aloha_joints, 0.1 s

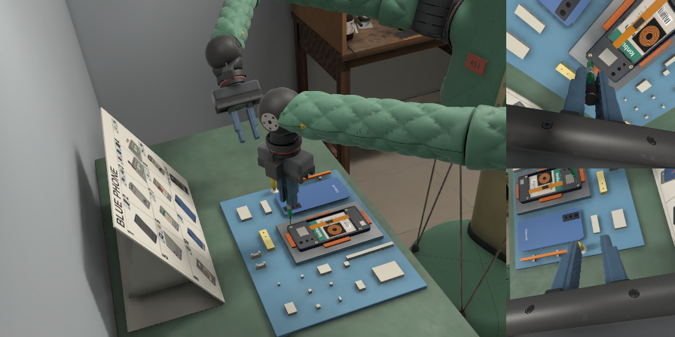R joints 108 59 -104 110 -58 48 -34, 765 -188 158, 19 68 -71, 96 -26 0, 24. L joints 106 26 -102 95 103 -84 -100, 798 9 116, 0 0 -100, -24 97 0, 12. Torso joints 540. Camera 1265 716 829, -39 -70 -60, -83 55 -10
[1.850, 0.461, -1.777, 1.653, 1.804, -1.472, -1.740, 0.11, 1.876, 1.029, -1.815, 1.927, -1.021, 0.834, -0.593, 0.22, 0.540]

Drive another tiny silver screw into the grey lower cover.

[1.838, 0.462, -1.770, 1.654, 1.793, -1.476, -1.834, 0.00, 1.877, 1.028, -1.814, 1.926, -1.020, 0.835, -0.593, 0.22, 0.540]
